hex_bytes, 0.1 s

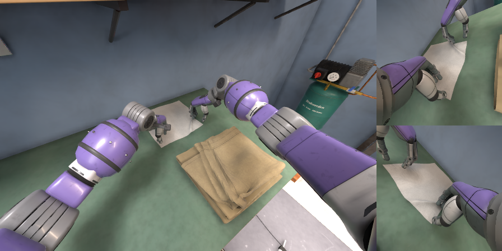R 48 461 565, -2 100 1, -85 -2 52, 34, tips 14 22 124, 21 71 126, 4 71 126, -13 72 122. L -111 460 442, 1 100 3, -13 3 -99, 34, tips 15 -23 124, 21 -71 126, 4 -71 125, -12 -72 122. Base. Head -18 42. Camera 496, 0 67 74, 100 0 0

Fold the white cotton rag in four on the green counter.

8078148497ED7FB833A578008008008008008008008008008008008007FE80284B800800800A5B800800800800800800800800800800800800800800800800800
